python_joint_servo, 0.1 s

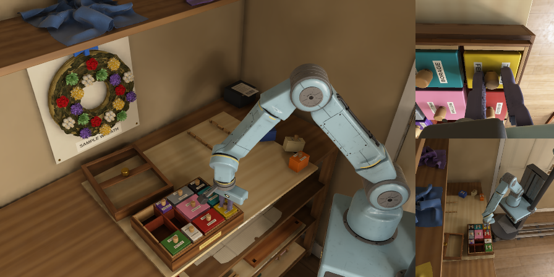R joints -14 36 1 112 -12 38 111, 517 123 85, 0 0 -100, -97 24 0, 19. Torso joints 531. Camera 243 956 1015, 29 -74 -60, -93 -37 0
arm.servo_j([-0.245, 0.621, 0.024, 1.953, -0.201, 0.663, 1.929])
arm.gripper.move(0.019)
torso.move(0.531)

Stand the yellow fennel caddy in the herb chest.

arm.gripper.move(0.028)
